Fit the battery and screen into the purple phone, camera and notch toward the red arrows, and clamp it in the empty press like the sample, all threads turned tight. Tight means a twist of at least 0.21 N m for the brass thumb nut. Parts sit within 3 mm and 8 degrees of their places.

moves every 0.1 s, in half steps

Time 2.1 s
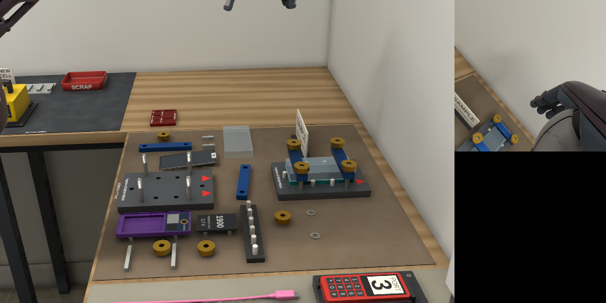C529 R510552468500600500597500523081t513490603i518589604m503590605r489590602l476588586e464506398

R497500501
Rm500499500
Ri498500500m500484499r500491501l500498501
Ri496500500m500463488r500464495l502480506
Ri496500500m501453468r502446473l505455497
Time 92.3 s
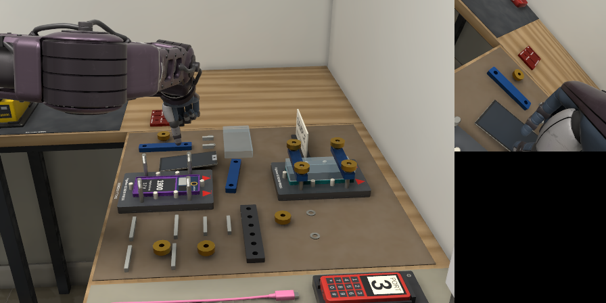C529 R473614472506600499493501600002t513527604i514546606m505537562r492534555l482533550e458551388

Rt500504500
R497496501t500497500i499504500
R499488506t500493500i498515500
R501482512501500498500t500497500i499510500
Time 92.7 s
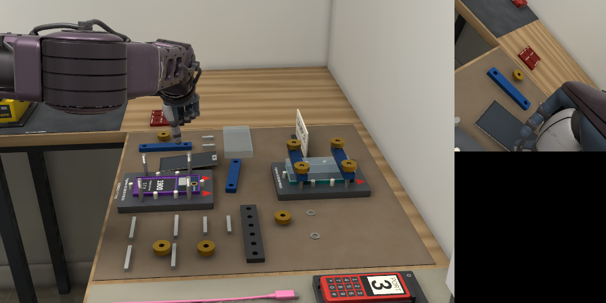C529 R473613472506600499493501600003t513526604i514547605m505537562r492534555l482533550e458551388

R507494523t500488500i499517500
R512516532500500496500t500478500i500524500
R515544540500502496500t500478500i500522500
R513560539
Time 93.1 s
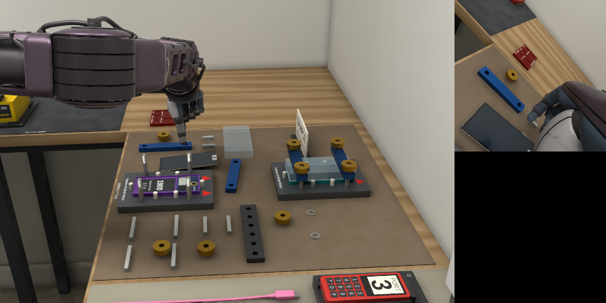C529 R476616477508600499494501600035t513507605i513572606m505537562r492534555l482533550e460552393

R509562528
R506552516501500498500
R501530507
hold
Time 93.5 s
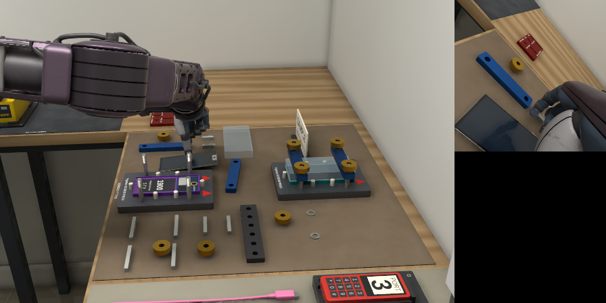C529 R477626481509600500494501600043t513501604i513577605m505537562r492534555l482533550e462558399

hold
hold
hold
R497510501
R497522501499500497500e502504510
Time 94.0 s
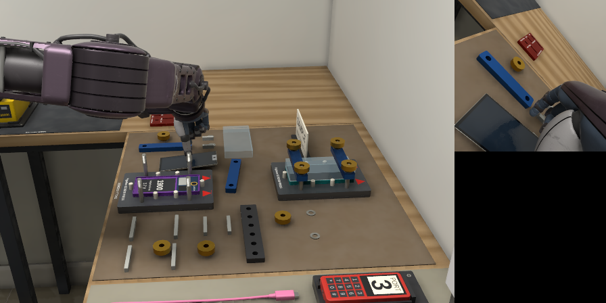C529 R477626481509600500494501600043t513501604i513577605m505537562r492534555l482533550e462558399

R497530501
R497528501
R497520501
hold
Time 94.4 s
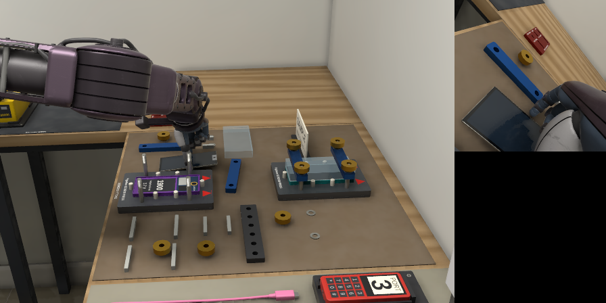C529 R477631481510600499494501600043t513501604i513577605m505537562r492534555l482533550e462560400

hold
Rt500505500i500494500
hold
Ri500494500
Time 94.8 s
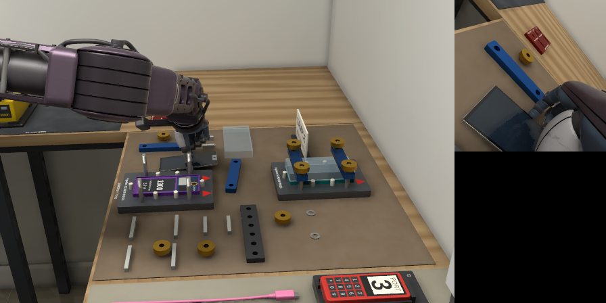C529 R477632481510600499494501600038t513504604i513573605m505537562r492534555l482533550e462560400

Rt500504500i500494500
hold
Rt500502500i500497500
Rt500506500i500493500m500500498r500501498l500500498
Rm500500497r500500497
Rt500508500i500493500l501500498
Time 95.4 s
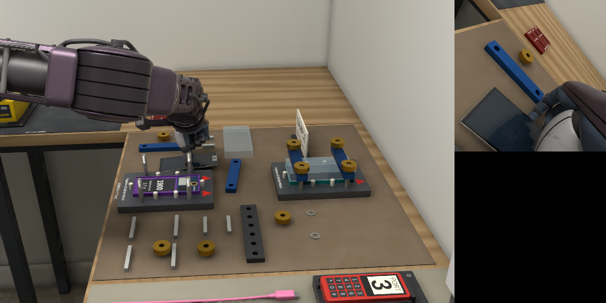C529 R477632481510600499494501600034t513506604i513569605m505537560r492534553l482533548e462560400

Rm500500497r500500498l501500498
Rr500500498
Rm500500497r500500498l500500498
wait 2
R497484501m500500498r500501499l500501499
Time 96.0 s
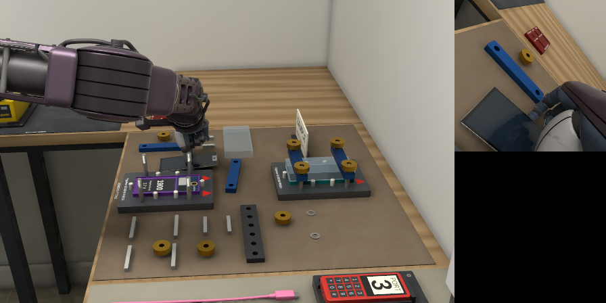C529 R477632481510600499494501600034t513506605i512569605m505537556r492534551l482533546e462560400

R497468501
R497444496i501492499r500501499l500501499
R494430489t500507499i500493499
R491418472501500503500i500493499r500501499
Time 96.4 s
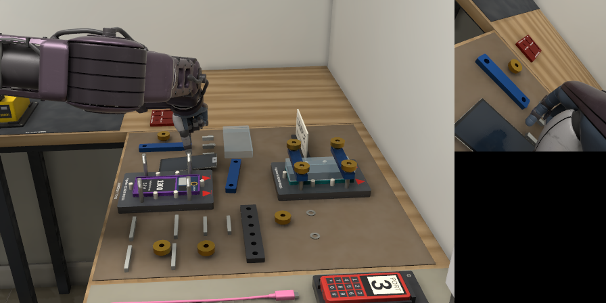C529 R477621480510600499494501600020t513515604i513560605m505537555r492535549l482534545e462556398

R487430465500500504500t500504500i500497501m500500508r500499506l500499505
R491460476t500503501i500498501
R494488493i500497501
Rt500504500i500495500
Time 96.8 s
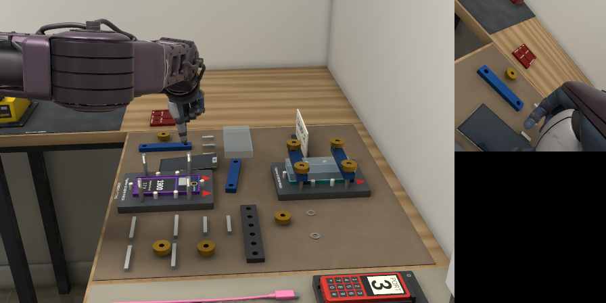C529 R476614476508600500494501600014t513519605i513556606m505537562r492534555l482533550e460552391

Rt500505500i500494500
Rt500506500i500494500
Ri501494500
Rt500505500i501494500
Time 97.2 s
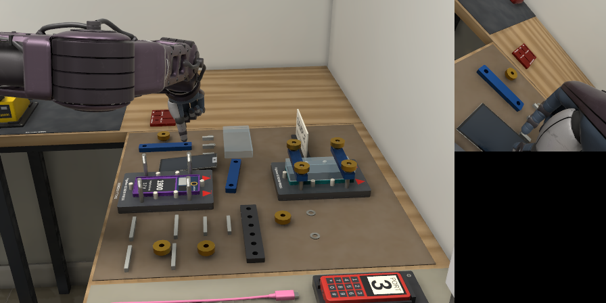C529 R476614476508600500494501600005t513525605i514549606m505537562r492534555l482533550e460552392

Rt500505500i501494500
Rt499505500i500494500
Ri500497500
R498496504t500489500i499514500
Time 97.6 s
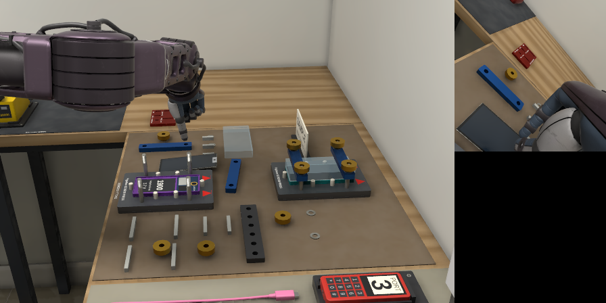C529 R476614476508600500494501600000t512530605i514544606m505537562r492534555l482533550e460552392

R502494510501502498500t500476500i499528500
R503504517501504498500t500473500i499528500
R506526520501504498500i499522499
R506546520501504498500t500491499
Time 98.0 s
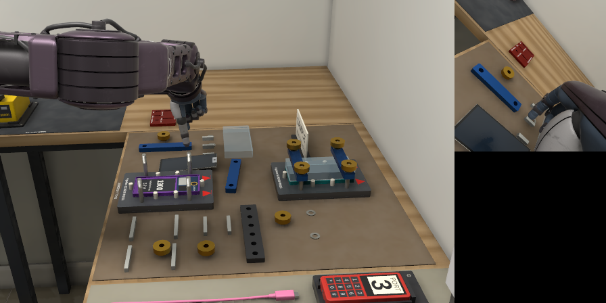C529 R477617479509600500496501600040t512503605i512575606m505537562r492534555l482533550e461553394

R505556518
R501552512
R499546506502502501500
R499530502
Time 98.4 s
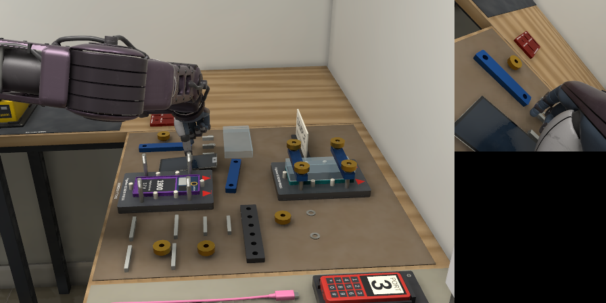C529 R478626481509600501498500600043t512502604i512577605m505537562r492534555l482533550e461558397

hold
hold
hold
R497506501
R496516500499500497500
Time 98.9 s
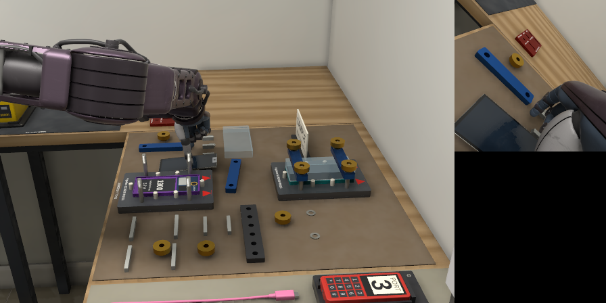C529 R478628481509600501498499600043t512502604i512577605m505537562r492534555l482533550e461559398

R496520500
R497516501
R499512502
R498510504
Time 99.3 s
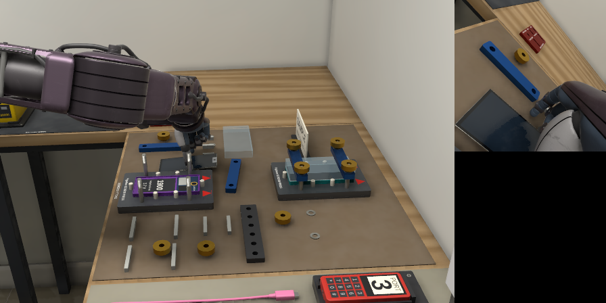C529 R478631481510600500498500600043t512502604i512577605m505537562r492534555l482533550e462561398

hold
hold
hold
Rt500506500i500496500
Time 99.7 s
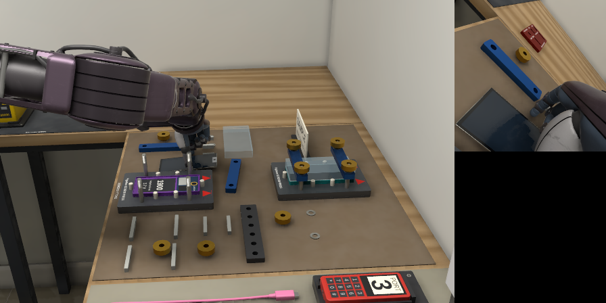C529 R478632481510600500498500600043t512501604i512577605m505537562r492534555l482533550e462561399

hold
Rt500506500i500496500
Rt500505500i500496500
Ri500496500
Rt500499500i501500500
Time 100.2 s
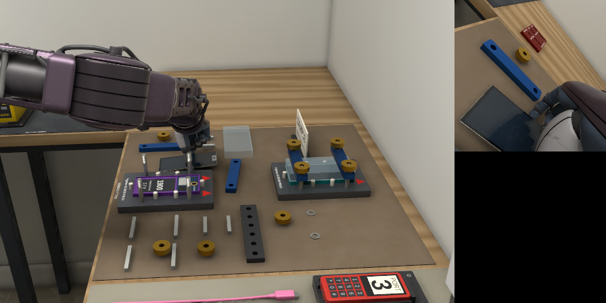C529 R478632481510600500498500600034t512508604i512573605m505537562r492534555l482533550e462561399

Rt501503500i501496500m500500499r500500499l501500499
Rm500500497r500500498l501500498
Rt501505500i500495500r500500497
Rt500505500m500500497l500500498
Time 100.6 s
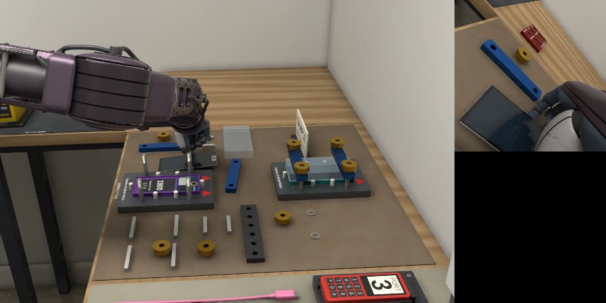C529 R478632481510600500498500600034t513507604i513572605m505537561r492534554l483533548e462561399

R497498501m500500498r500500498
Rt500505500m500500498r500501498
R497496501i500495500
R498494499
R498492499e501488498
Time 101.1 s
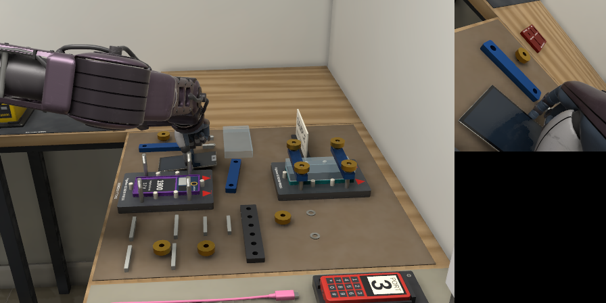C529 R478631481510600500498500600034t513508604i512571605m505537558r492534551l482533547e462561399

R497492501
hold
Rt500505500i500495500l500501499
Rt500504500i500496500
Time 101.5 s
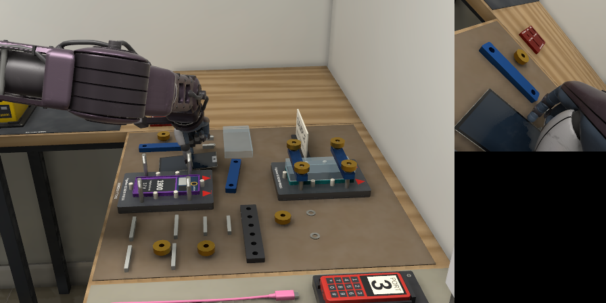C529 R477631481510600500498500600028t513511604i513567605m505537558r492534551l482533547e462560399

Rt500503500i500498500
Ri500498500m500500501r499500501l500500501
hold
Ri500499500m500500502r500500502l500499502
R498500499
Rt499500500m500500502r500500502
hold
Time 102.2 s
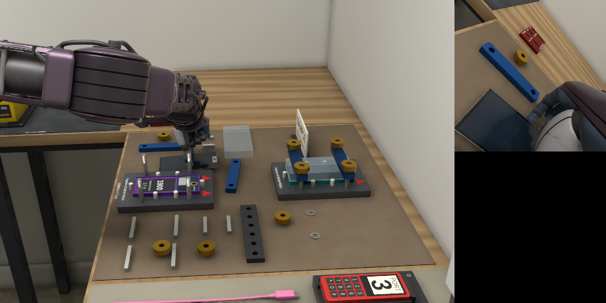C529 R477630481510600500498500600025t513514604i512567605m505537560r492534554l482533548e462560399

Rt500499500l500500501
Ri500499500
Rm500500501
hold
R498492499r500499501
R498486499500498500500t500505500m500500501l501500501
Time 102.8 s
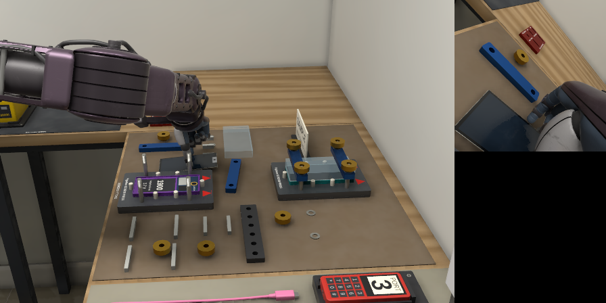C529 R477630481510600500498500600026t513513604i512566605m505537561r492534554l482533549e462560399

R490486498502496501500t500504500i501496500
R482494496502496501500t500505499i501495499m500500498r500500498l501500499
R477500493503496499500t500502500i500495500m500500501r500500501l500500501
R477502493503494499500t500503500i500497500m499500500r500501500l500499500
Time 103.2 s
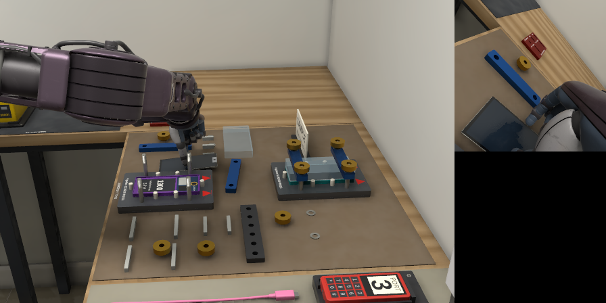C529 R475629480510600502495498600018t513518604i513561605m505537561r492533555l482533550e461559397

R483504494t500500501m500500502r500500501l500500501
R492506498t500504499i500496499m500500499
R497506501t500499500i499500500m500500501
R497506501
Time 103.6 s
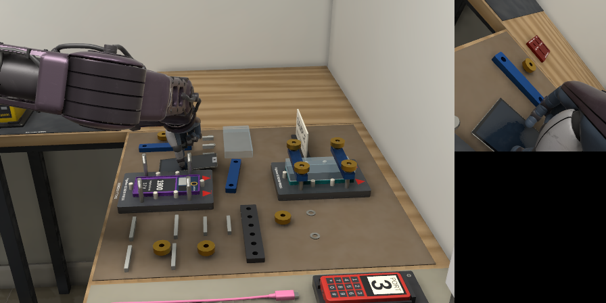C529 R473630479510599503493498600016t513520604i513560605m505537562r492534555l482533550e461560396

R497506501m500500501
R497506501
R501502503
R505502504
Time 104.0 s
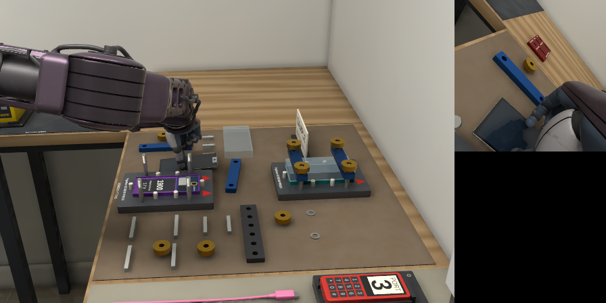C529 R473630479510599503493498600018t513518604i512561605m505536562r492534555l482533550e461560396

R508502506i501500500
R508502506501502498500t499500500
R508502506t498500500
R508502506
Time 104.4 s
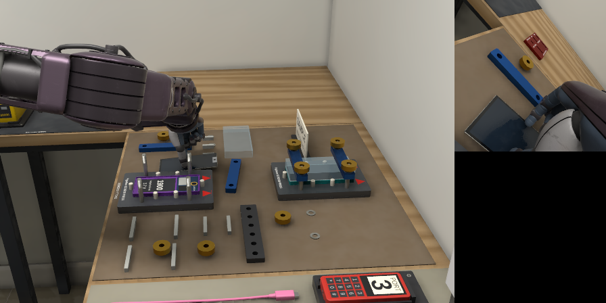C529 R475630480510599503494497600018t514518604i513561605m505536562r492534555l482533550e461560397

R508504506
R508504506499500497500t497500500i499500500
R506502505
R506504505
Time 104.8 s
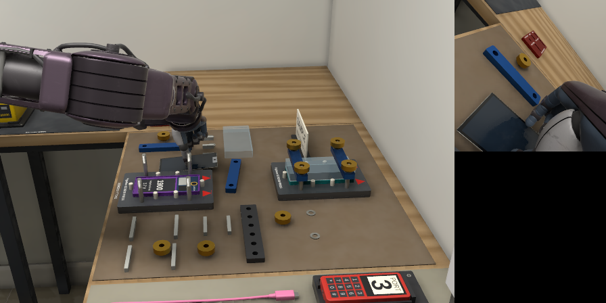C529 R477630481511599503494498600018t513517604i513561605m505537562r492534555l482533550e461560398

R505504503t498501500
R504502502t498501500
R502500501
R500496500
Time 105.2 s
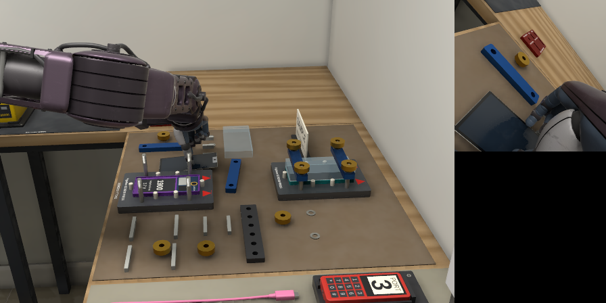C529 R477630481511599503494498600018t512518604i512561605m505537562r492534555l482533550e462561398

R499488502
R499482502t500494500i500506500
R504484502t501484500i500515500
R506490501
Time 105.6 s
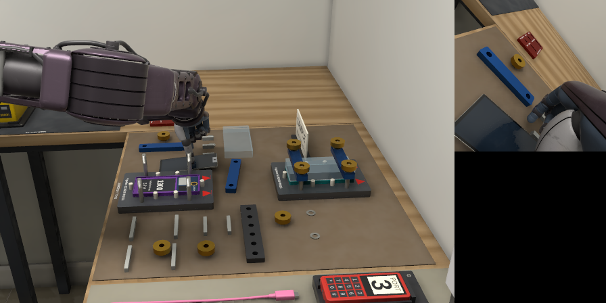C529 R478628481511599503494498600032t512509605i512570606m505537563r492534555l482533550e461560398

R511494501t501490500i500509500
R511496501
R511496501498500499500
R511496501
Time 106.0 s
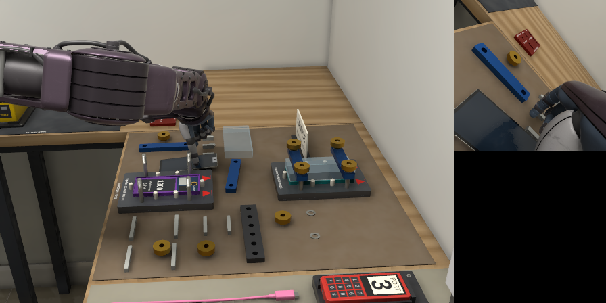C529 R480627481511599502494498600041t512503605i512576605m505537563r492534555l482533550e462560398

hold
hold
hold
R516498499506500507500
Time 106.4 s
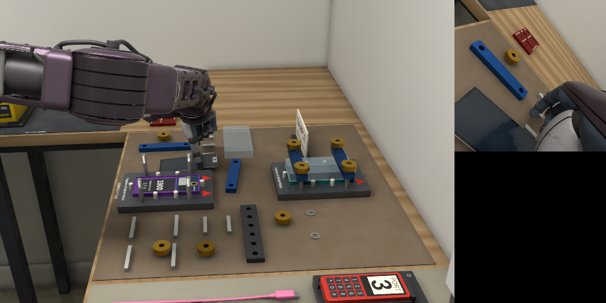C529 R481627481511599502494498600041t512503605i512576605m505537563r492534555l482533550e462559398

R533496496514500513500
R547494493520500518500
R545494492521500516500
R530502496515500511500
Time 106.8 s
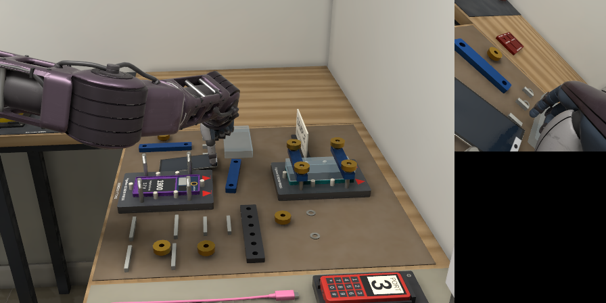C529 R489626480501599513495487599041t512503605i512576605m505537563r492534555l482533550e461566397

R512514499
R499520502
R497520501e501504507
R497512505e501500507
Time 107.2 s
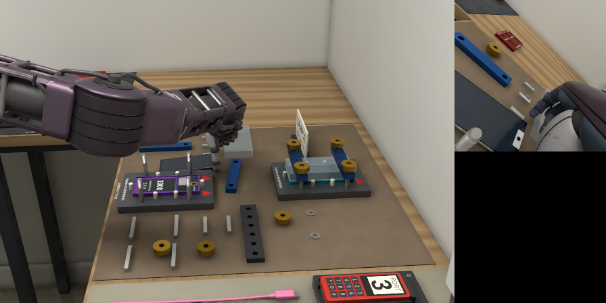C529 R490629480499599516495484599041t512503605i512576605m505537563r492534555l482533550e460570398

R497504507
R498500510
R498498510
R498498510
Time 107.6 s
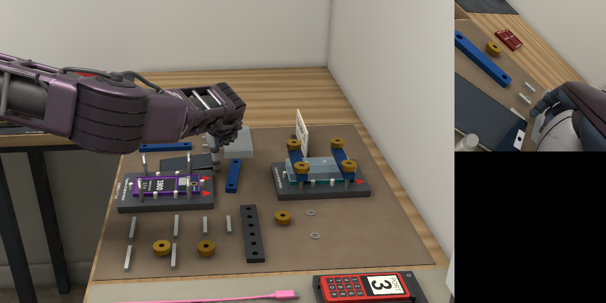C529 R490630482499599516495484599041t512502605i512576605m505537563r492534555l482533550e460569399

R498498510
R498498510
R498498510
hold
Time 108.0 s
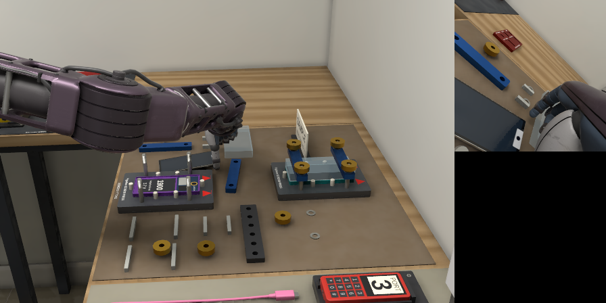C529 R490630484499599516495484599041t512502605i512576605m505537563r492534555l482533550e461570401

R498498504
R498494499
R496486498
R495480497
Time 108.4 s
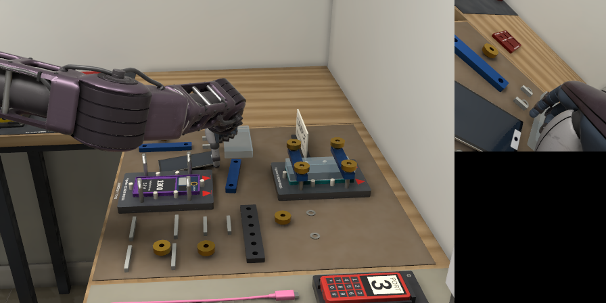C529 R490628484499599516495484599041t512502605i512576605m505537563r492534555l482533550e461569400

R490478498498498499500
R478484496495496496500
R465492495490492493500
R456500495487490490500
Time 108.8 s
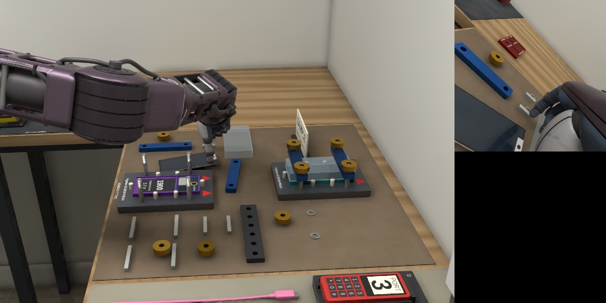C529 R486626482502599512492489599041t512502605i512576605m505537563r492534555l482533550e461566399

R454502494485490489500
R454502494487490490500
R459500494489492490500e504468502
R472500498492494494500e503476504
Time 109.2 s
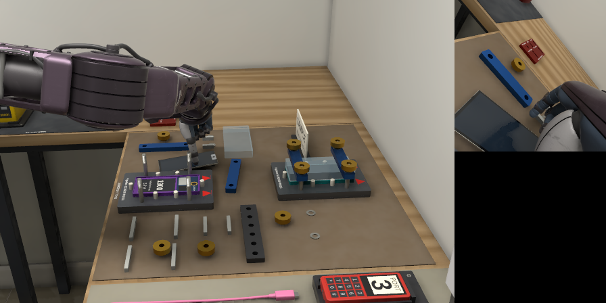C529 R478627481508600504485497599041t512502605i512576605m505537563r492534555l482533550e461561398

R487500500
hold
hold
hold
R496510500500498500500
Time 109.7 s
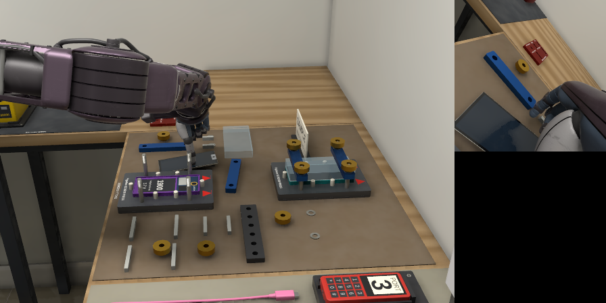C529 R478627481509600503485498599041t512502605i512576605m505537563r492534555l482533550e462559398

R496520500498496499500
R496526500
R497524501
R497516501
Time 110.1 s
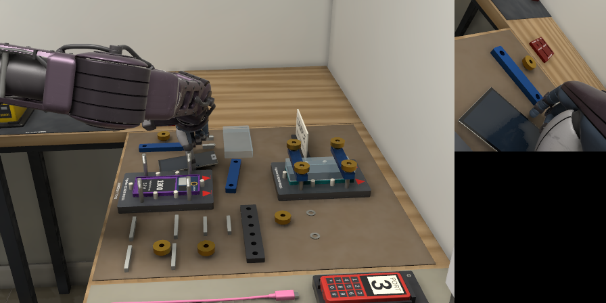C529 R477631481509600502483499599041t512502605i512576605m505537563r492534555l482533550e462562399

hold
hold
Rt500504500i500496500
hold
Rt500504500i500496500
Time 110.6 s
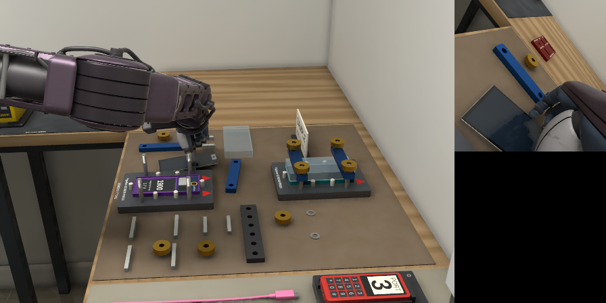C529 R477632481509600502483499599038t512504605i512574606m505537563r492534555l482533550e462562399

Rt500503500i500496500
Rt500503500i500496500
Rt501500500i500499500
Rt501503500i501496500m500500498r500500499l500500499
Rm500500497r500500498l500500498
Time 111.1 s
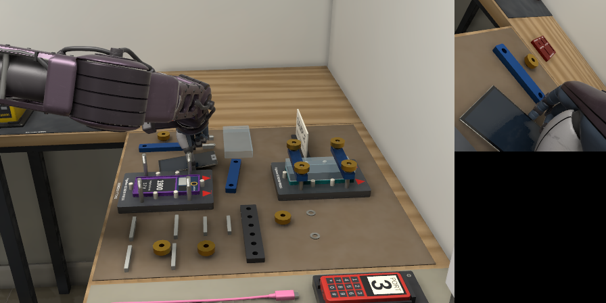C529 R477632481509600502483499599035t513506605i512571605m505537562r492534555l482533550e462562399

Rt500505500r500500497
R502498501i500496500m500500497l501500498
R505498503
R507498503m500500498r500501499l500501498
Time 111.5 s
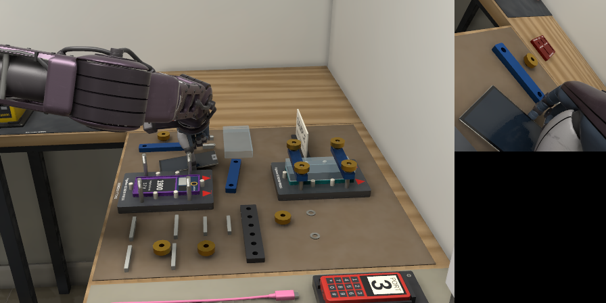C529 R478632481509600502483499599034t513507605i513571605m505537558r492534552l482533547e462562400

R507498503501500498500r500501499
R508498502
R510498502
R510498502501500498500
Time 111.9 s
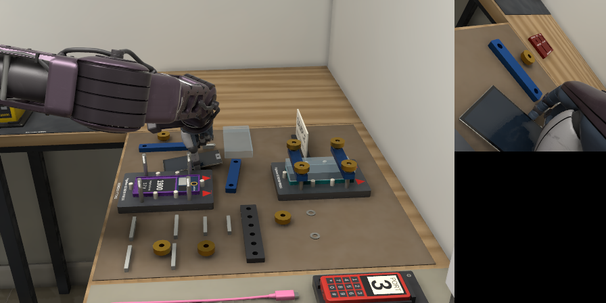C529 R480632481510600503483499599034t513507605i513571605m505537557r492534551l482534546e462563400

R507498503
hold
Rt500504500i500497500
R499500502t500501500i500499500
Rt500499500i500501500
Rt500497500i500503500
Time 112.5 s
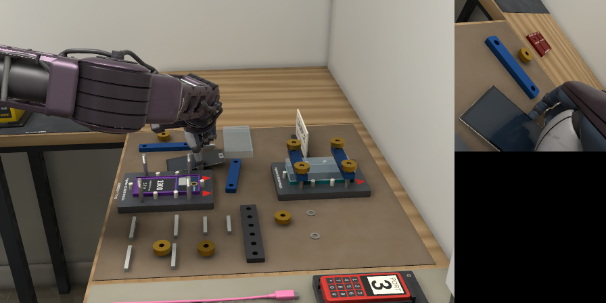C529 R481632482510599503483499598035t513506605i513571605m505537557r492534551l482534546e462563401

hold
Rt500498500
Rt500499500i500502500m500500502r500500502l500500501
Rm500500503r500499502l500499502
R498500499t500505500i500496500m500500505r500499504l501499504
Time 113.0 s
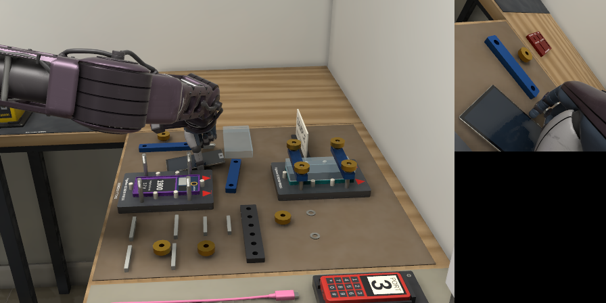C529 R481632482510599503483499598039t513503605i513575605m505537559r492534553l482534547e462563401

Rt500504500
Rt500504500m500500502r500500502
Rt500499500i500499500
Rt500504500i500496500m500500499r500501499l500500499
Rm500500497r500500498l500500498
Rt500505500r500500497
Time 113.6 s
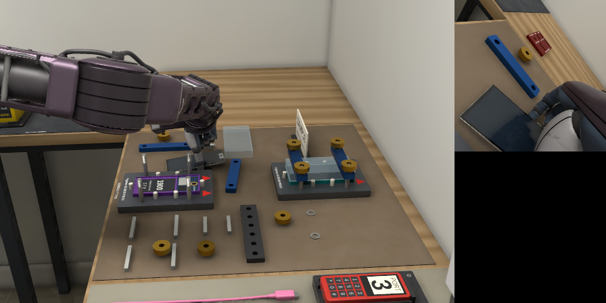C529 R481632481510599503483499598034t513507605i512571605m505537561r492534555l482533549e462563400

Ri500495500m500500497l500500498
Rm500500498r500500498
Rm500500498r500501498l500501498
Rt500505500
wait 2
R497498501
R497496501
